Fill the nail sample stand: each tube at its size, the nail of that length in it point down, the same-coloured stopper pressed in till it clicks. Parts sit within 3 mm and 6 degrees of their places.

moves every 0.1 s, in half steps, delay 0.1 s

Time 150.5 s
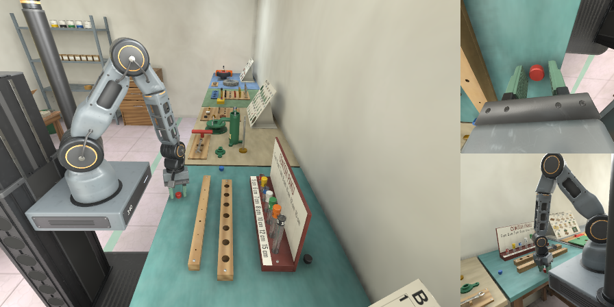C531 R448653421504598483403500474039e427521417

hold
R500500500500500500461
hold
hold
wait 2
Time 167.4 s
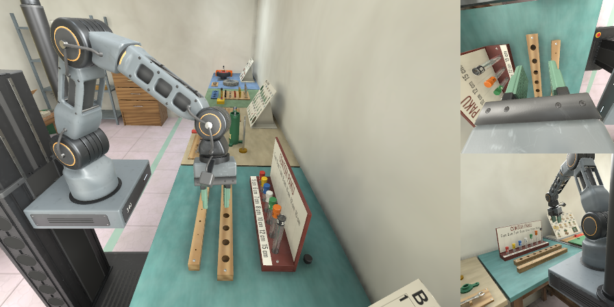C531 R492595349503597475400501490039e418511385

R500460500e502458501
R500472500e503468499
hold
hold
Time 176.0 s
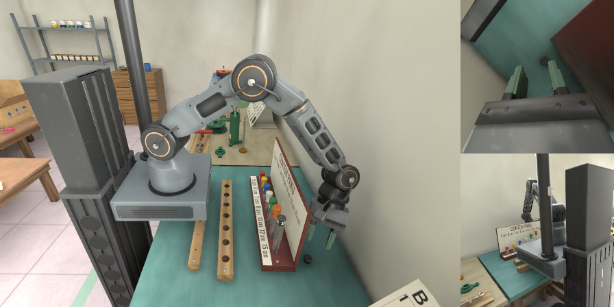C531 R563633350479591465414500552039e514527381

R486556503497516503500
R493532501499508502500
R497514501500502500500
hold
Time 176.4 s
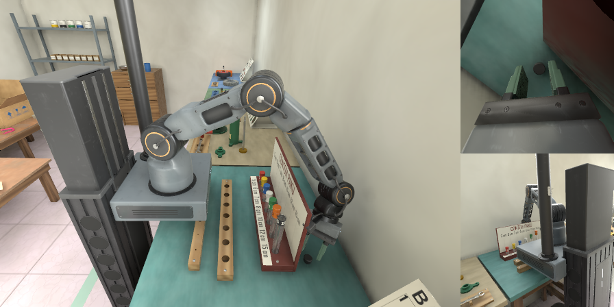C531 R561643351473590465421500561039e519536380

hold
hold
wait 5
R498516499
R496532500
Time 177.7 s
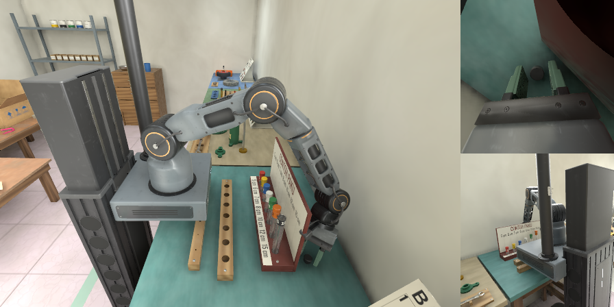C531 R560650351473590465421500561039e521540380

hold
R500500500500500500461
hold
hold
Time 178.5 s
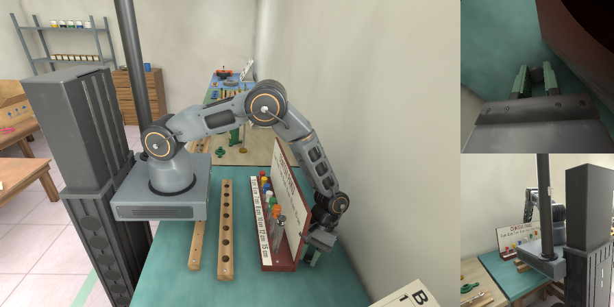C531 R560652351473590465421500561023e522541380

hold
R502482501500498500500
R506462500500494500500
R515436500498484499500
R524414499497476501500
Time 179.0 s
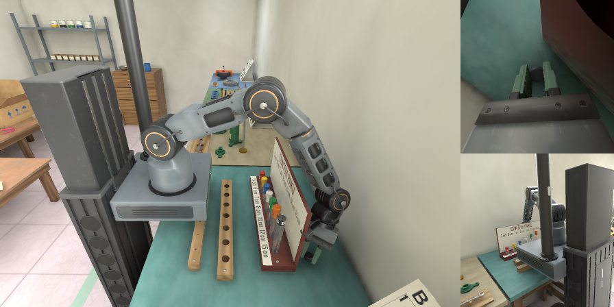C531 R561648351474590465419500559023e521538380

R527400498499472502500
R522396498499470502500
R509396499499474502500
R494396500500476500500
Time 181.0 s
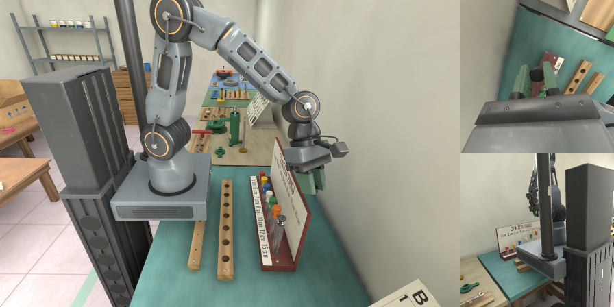C531 R550586352524590463416500446023e469497391

R483502504500464500500
R481506503500464500500
R481508503502464501500
R481510503501464503500
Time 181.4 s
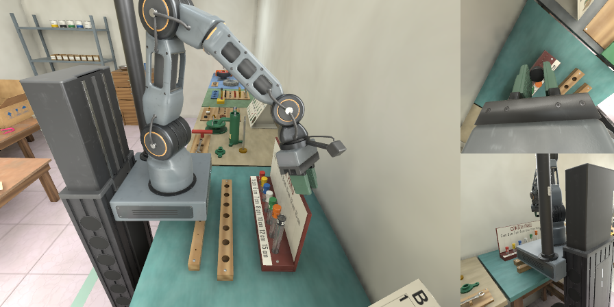C531 R547586352533590471433501425023e463496392

R481512505499464502500
R479514504500464500500
R480516502500462500500
R480520502500462500500
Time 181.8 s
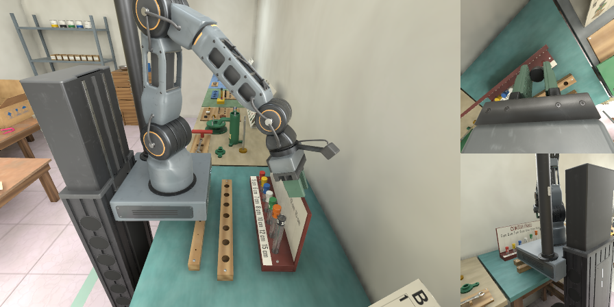C531 R542589353539590481456501410023e460496393

R481526505500462500500
R482532506500462500500
R486546503498464499500
R488558502498464499500
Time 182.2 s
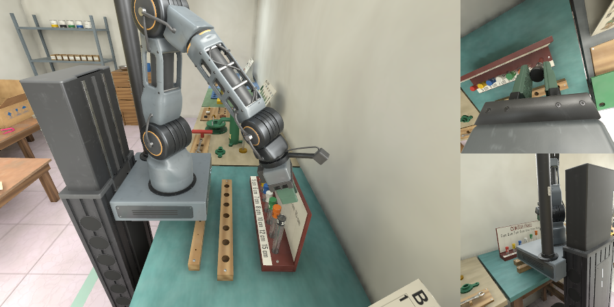C531 R538594354543590493482501402023e461496391

R490560502500472500500
R495552502500482500500
R497532503500490500500
R499512502
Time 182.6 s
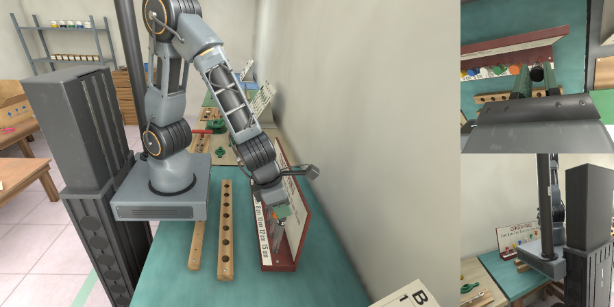C531 R536607354544590502502501400023e469498385

R500502500
R500500500
hold
hold
R504502502
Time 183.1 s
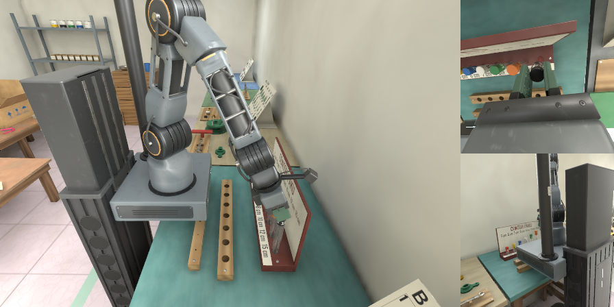C531 R536608354544590502504501400023e470498384

R507506503499498502500
R506510502
R502512501
R500510500
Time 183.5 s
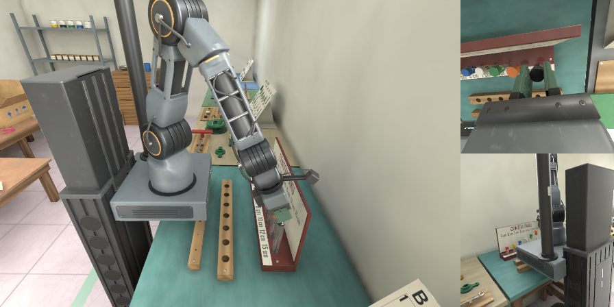C531 R537610355543590502505500400023e471499383

hold
hold
hold
R500510500
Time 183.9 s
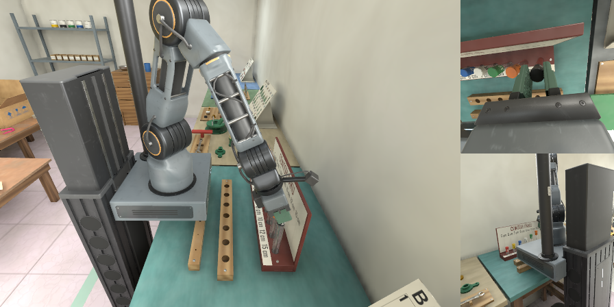C531 R537611355544590502505500400023e472499383

R498518499
R497518501
R499518502
hold
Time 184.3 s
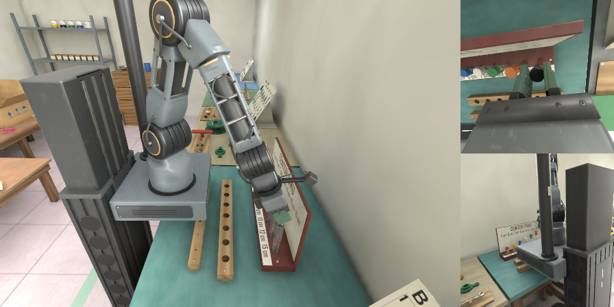C531 R537611355545589502505500400023e472499382

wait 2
R500508500499500502500
R500502500500500500512
R500500500
hold
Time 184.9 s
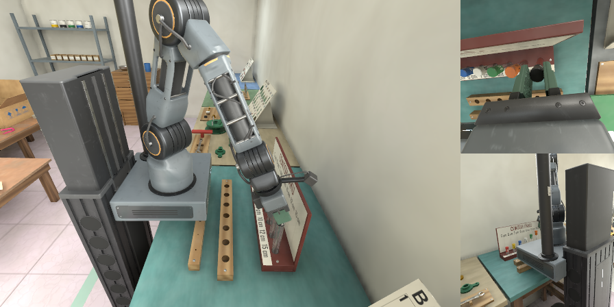C531 R537611355545589502505500400023e472499383

hold
R500496500
R500482500
R498466499499500502525
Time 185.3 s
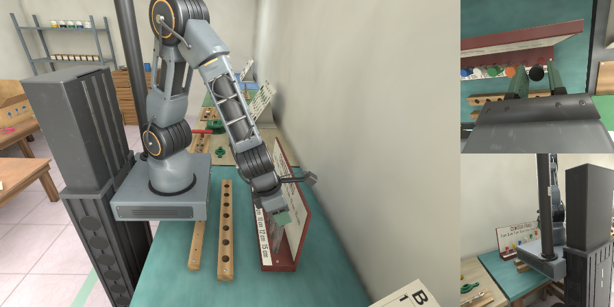C531 R537611355545589502505500400035e472499383

R485452500500500506500
R467444501500502511500
R440444499500502520500
R416452498499504528500
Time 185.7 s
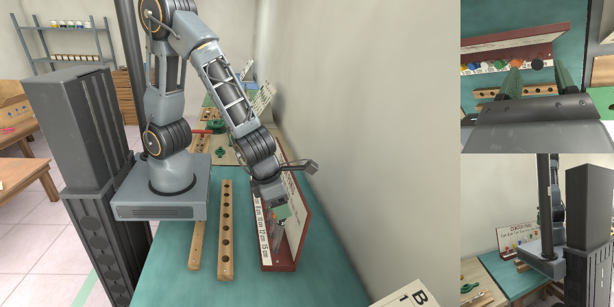C531 R533601355541591502504500400060e463497389

R406464498498504530500
R409478499499504528500
R431496499500502520500
R460508498500502511500
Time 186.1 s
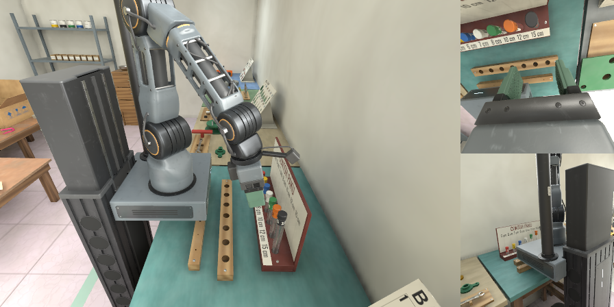C531 R517593354524597500502500400060e450496399

R483510499
R496504500
hold
hold
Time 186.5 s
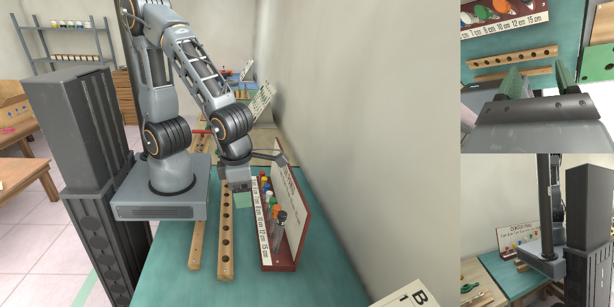C531 R509594354518598500501500400060e449496400

hold
hold
hold
hold
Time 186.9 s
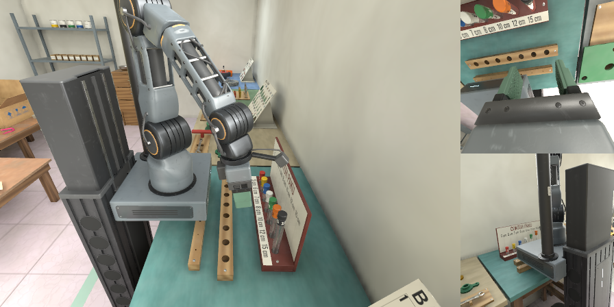C531 R509594354518598500501500400060e449496400

hold
hold
hold
hold
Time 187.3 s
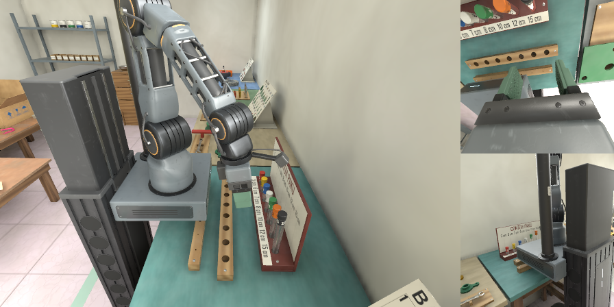C531 R509594354518598500501500400060e449496400

done
